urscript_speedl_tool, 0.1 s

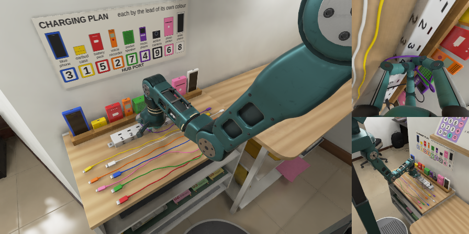R -117 550 575, -36 79 50, -42 -61 67, 4, tips 0 2 143, 12 7 151, -13 8 151. Base. Camera 592, 1 67 74, 100 -1 0

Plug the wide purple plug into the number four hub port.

speedl(in_tool([-0.003, 0.002, -0.006, 0.00, 0.00, 0.00]), a=5)
rq_move(225)
set_thumb([0.000, 0.000, 0.000])
set_index([0.000, 0.000, 0.000])
set_middle([0.000, 0.000, 0.000])
set_base([0.000, 0.000, 0.00])
